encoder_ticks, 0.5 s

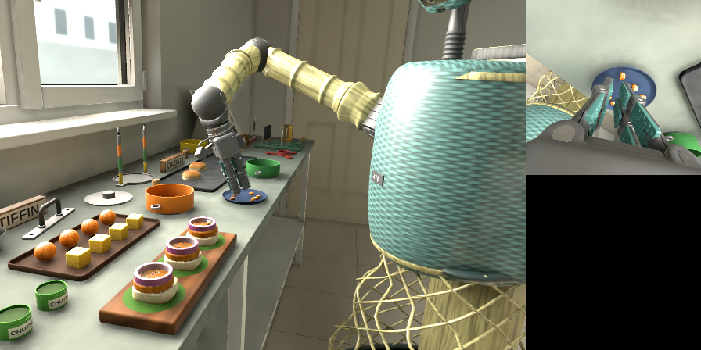R joints 120 42 60 122 123 83 55, 529 -139 52, -36 -7 -93, 21 -98 -1, 14. Torso joints 475. Camera 640 855 331, -17 -95 -24, -99 16 5
3416,2524,2728,3433,3452,2988,2674,14,475

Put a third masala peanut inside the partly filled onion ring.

3417,2524,2726,3434,3448,2995,2668,14,475
